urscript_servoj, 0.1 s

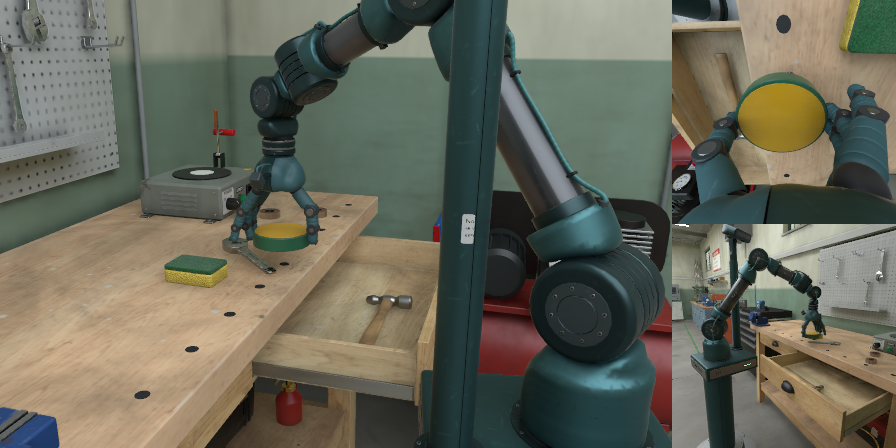R joints -54 29 95 0 56 -26, 359 465 229, 0 0 -100, 17 98 0, 99, tips 0 -62 144, 35 78 145, 12 55 147, -12 55 147, -35 82 144. Camera -709 246 562, 95 10 -28, 11 -99 1
servoj([-0.9389, 0.5086, 1.6525, -0.0028, 0.9825, -0.4555])
rq_move(54)
set_thumb([0.000, -0.062, 0.144])
set_index([0.035, 0.078, 0.145])
set_middle([0.012, 0.055, 0.147])
set_ring([-0.012, 0.055, 0.147])
set_little([-0.035, 0.082, 0.144])

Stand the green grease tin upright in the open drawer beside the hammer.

servoj([-0.8445, 0.5110, 1.6450, 0.0056, 0.9870, -0.5553])
rq_move(85)
set_thumb([0.000, -0.037, 0.145])
set_middle([0.012, 0.035, 0.147])
set_ring([-0.012, 0.035, 0.147])
set_little([-0.035, 0.081, 0.144])
